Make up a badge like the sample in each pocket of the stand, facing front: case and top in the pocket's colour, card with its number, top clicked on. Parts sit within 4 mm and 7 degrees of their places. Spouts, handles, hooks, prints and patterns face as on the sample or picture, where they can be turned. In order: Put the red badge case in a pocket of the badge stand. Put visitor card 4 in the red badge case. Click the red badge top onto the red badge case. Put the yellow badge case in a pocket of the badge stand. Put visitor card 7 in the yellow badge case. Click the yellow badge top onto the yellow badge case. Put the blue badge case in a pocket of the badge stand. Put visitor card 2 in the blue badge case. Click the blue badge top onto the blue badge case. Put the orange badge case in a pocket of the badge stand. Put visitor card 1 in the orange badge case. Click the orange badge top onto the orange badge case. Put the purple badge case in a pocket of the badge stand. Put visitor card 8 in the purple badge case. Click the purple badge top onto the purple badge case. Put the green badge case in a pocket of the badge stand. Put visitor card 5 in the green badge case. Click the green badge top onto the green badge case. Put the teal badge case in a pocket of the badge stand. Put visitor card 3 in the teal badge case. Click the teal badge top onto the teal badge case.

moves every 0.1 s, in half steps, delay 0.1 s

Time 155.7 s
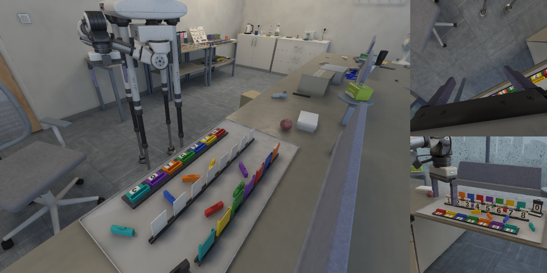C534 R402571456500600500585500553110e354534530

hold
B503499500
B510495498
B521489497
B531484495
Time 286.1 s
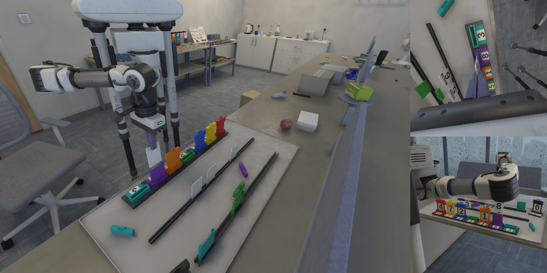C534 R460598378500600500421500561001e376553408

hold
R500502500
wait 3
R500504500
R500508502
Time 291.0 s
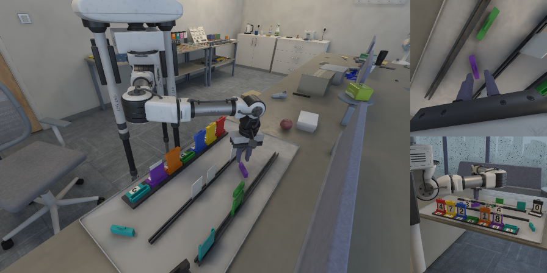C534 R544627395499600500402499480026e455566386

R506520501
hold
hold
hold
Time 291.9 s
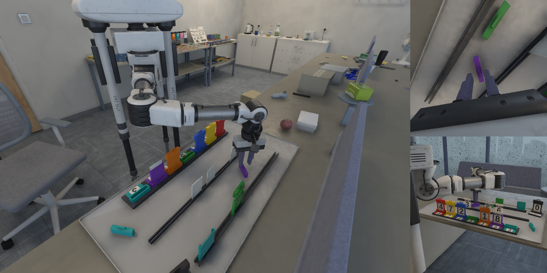C534 R545630395500600500402500480026e455568386

R499520498
R500530498e502506500
R500534500e504508501
R500532500
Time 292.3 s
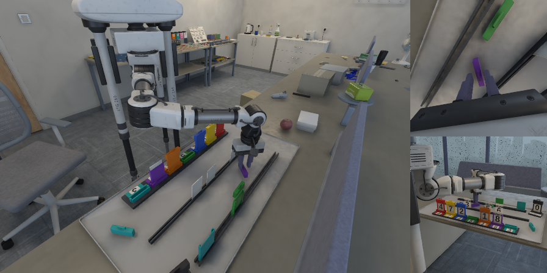C534 R545635395500600500402500480026e455570386

R500524500500500500474
R500516500
R500508500
hold
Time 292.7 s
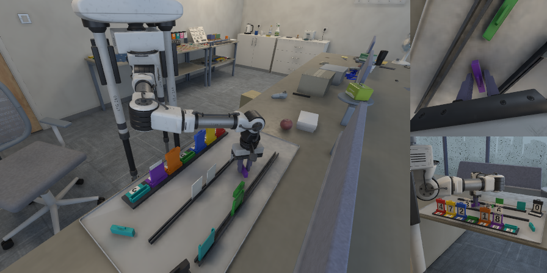C534 R545639395500600500402500480013e455572387

hold
hold
R500490500
R498476500
R490454498500504500500
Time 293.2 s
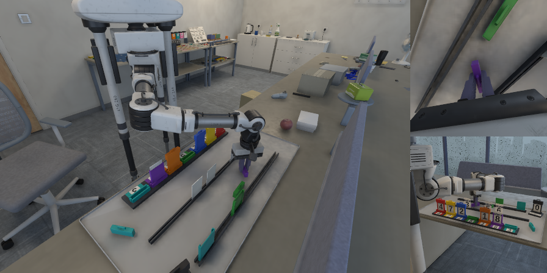C534 R545637395500600500402500480013e455571386

R477436494500508500500
R453432491500516500500
R431436488500524500500e432464490
R417446485502530500500e417466493
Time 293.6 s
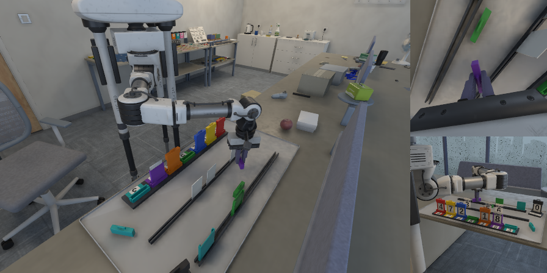C534 R535623393500600500400500491013e445564385

R410454483502534500500e412468498
R405464484501536502500
R406466482500536502500
R405472484500536500500
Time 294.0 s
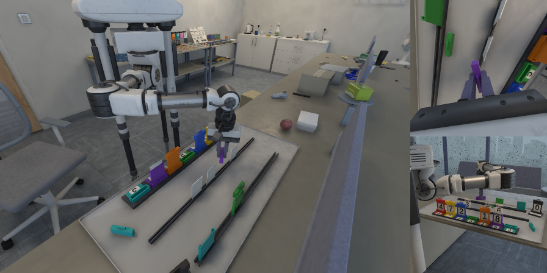C534 R515614389500600500402500518013e425559385

R403476483502536500500e401486520
R402480481502536500500e403482526
R402482481500534502500
R401484483500534502500
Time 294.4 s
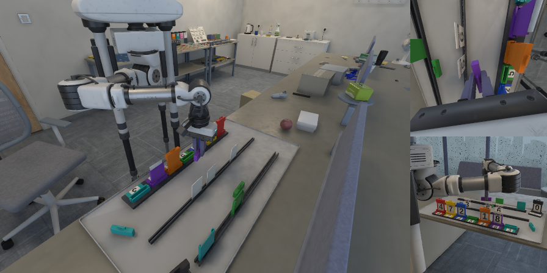C534 R494610385500600500410500543013e403557390

R402488481500532500500e412492543
R400492480502526500500
R401494483502518500500
R411500485
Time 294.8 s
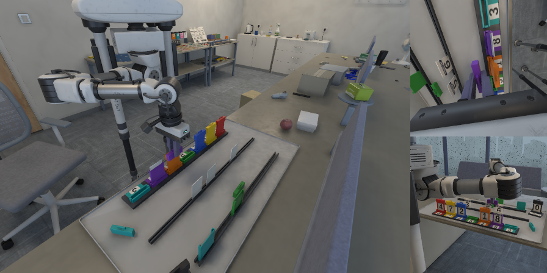C534 R472608381501600500420500560013e384557401

R425506486500502502500e445506542
R455514491e469504526
R482520496e485508511
R498514500500500500500e498506501
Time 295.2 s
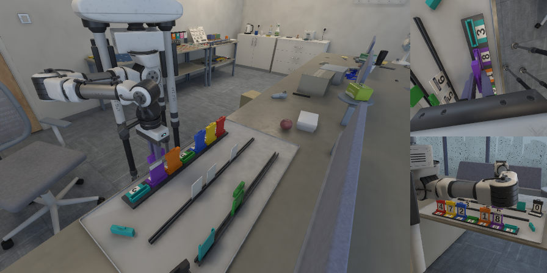C534 R461610379500600500421500561013e375559407

hold
R500500500
hold
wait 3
R499508498
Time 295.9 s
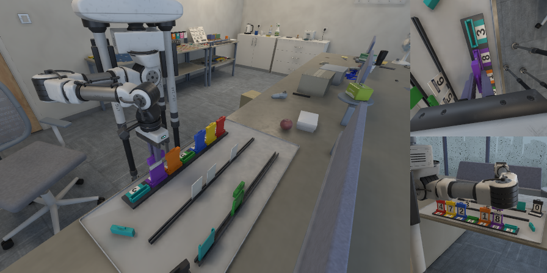C534 R461611379500600500421500561013e375559407

R495516495
R495520495
R497522495499500498500
R499524498
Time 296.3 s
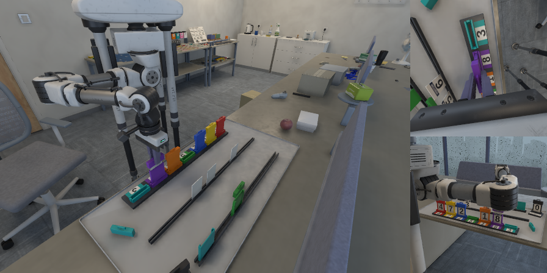C534 R460615378501600500421500561013e375562408

R500526500
R502526500
R501524502
R500524502
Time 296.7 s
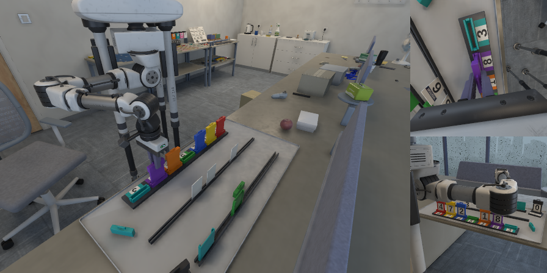C534 R460619378501600499421501561013e374564408

R500532500
hold
R502528500
R502514500
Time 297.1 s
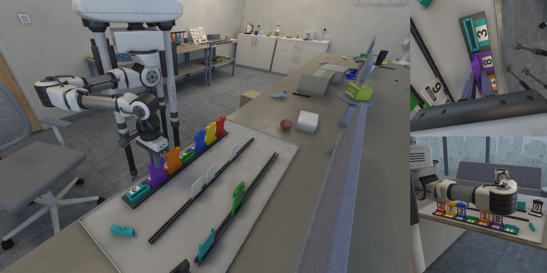C534 R460619378501600499421501561013e374565408

R500498500e502486500
R501484502e502480500
R501474502e504484499
R501478502e502492499
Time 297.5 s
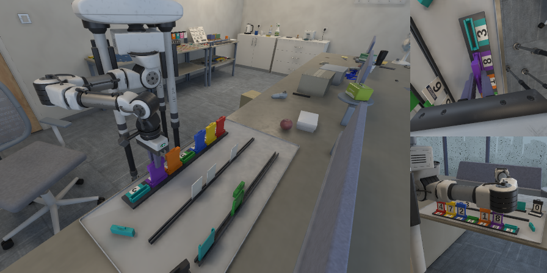C534 R461616378501600499421501561013e374562408

hold
R500498500
hold
hold
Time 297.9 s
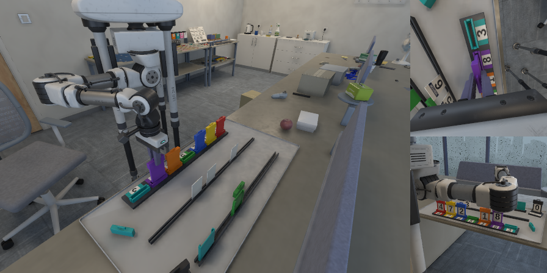C534 R461615379501600500421501561013e374562408

hold
hold
R499508498
R499514498
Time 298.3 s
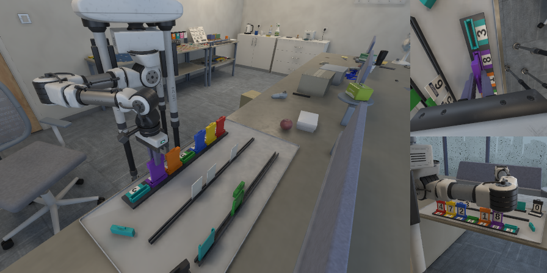C534 R461616378501600500421501561013e374562408

R500516498
R500516500
R500512500
R500508500500500500513
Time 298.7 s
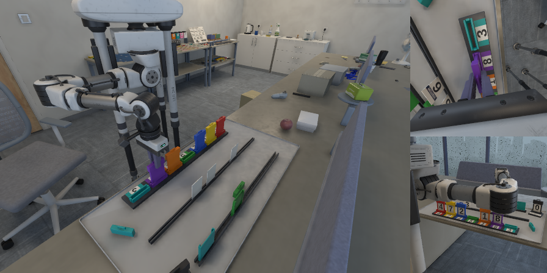C534 R460619378501600500421501561013e374564408

R500504500
hold
hold
hold
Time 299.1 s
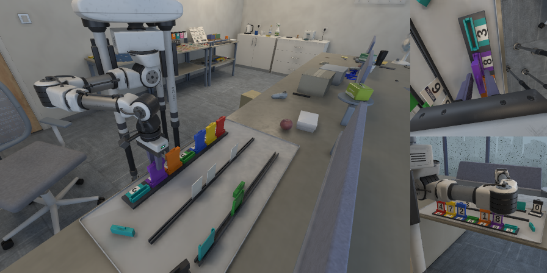C534 R460619378501600500421501561026e374564408

hold
R500488500
R500474500
R502458499
R509450496500506500500e512470493
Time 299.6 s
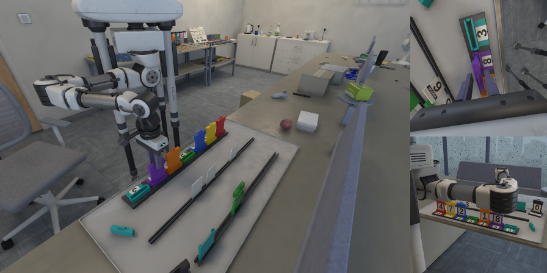C534 R460616378501600500421501561026e375562407

R534456486500526500500e532462477
R557468477500546502500
R561482475500562502500
R555492478500572500500
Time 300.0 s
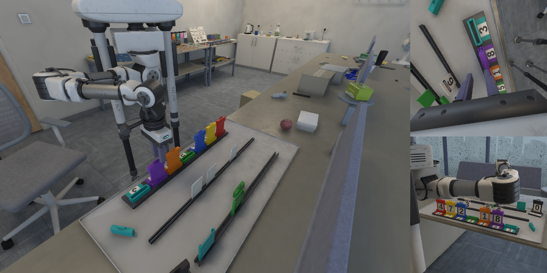C534 R469607375500600499438501578026e384555401

R550498481500576500500e548484472
R548500481500576500500e547478476
R548500481500576500500e546482478
R546502480500578500500e541486481
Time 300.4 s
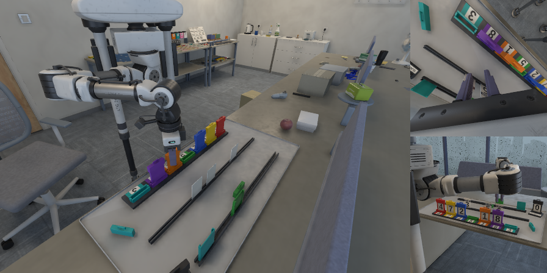C534 R480606370500600500490500599026e395551395

R545502482500578500500e543488482
R547502482498578500500e547486482
R547504482498578500500e549490483
R546504480500576500500e547494484
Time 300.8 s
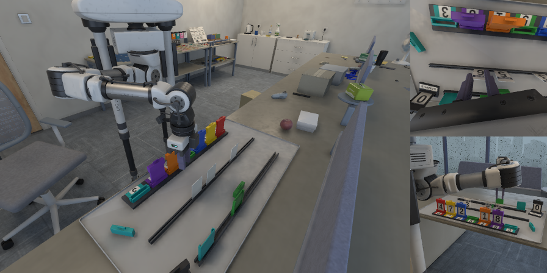C534 R490607367500600500547500588026e405549391

R546504480500576500500e551492485
R548506481498578500500e546492488
R547506482498578500500e548494489
R545506482500578500500e547494491
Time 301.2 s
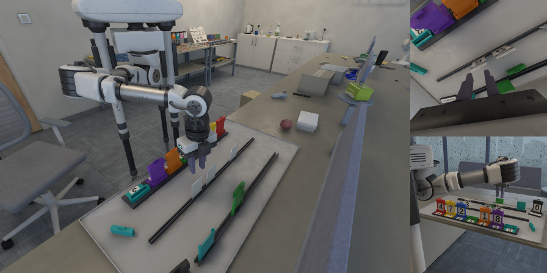C534 R501608362500600500588500548026e416547388

R545508482500576500500e549498491
R545508482500576500500e549498493
R547508482498578500500e548498495
R548510481498576500500e552496496
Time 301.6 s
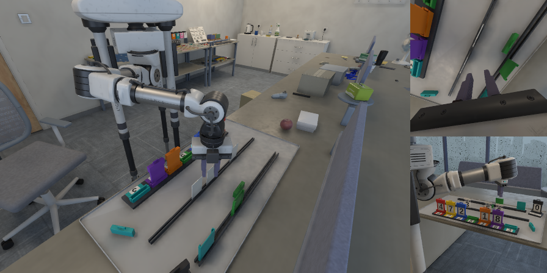C534 R511609358500600501600500492026e427547387

R557514477498574500500
R566518473498568500500
R570526472500544500500
R568530475500520500500
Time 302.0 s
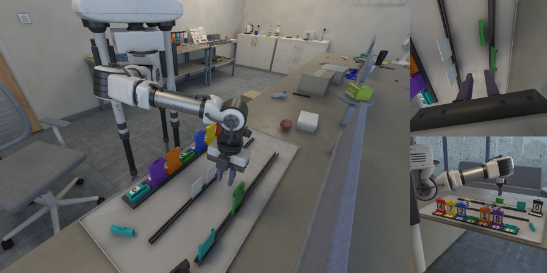C534 R524613353500600500582500443026e442550386

R545532484498508500500
R518528492
R503514497
R500504500
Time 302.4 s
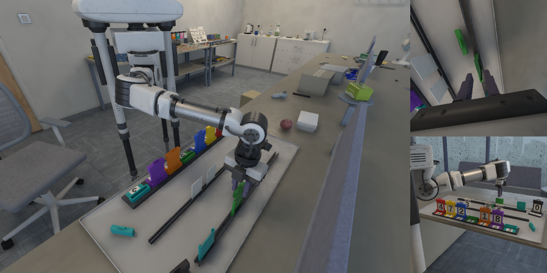C534 R532619350500600500579500438026e449554386

hold
hold
hold
R500508500500498500500e502496500
R501516502
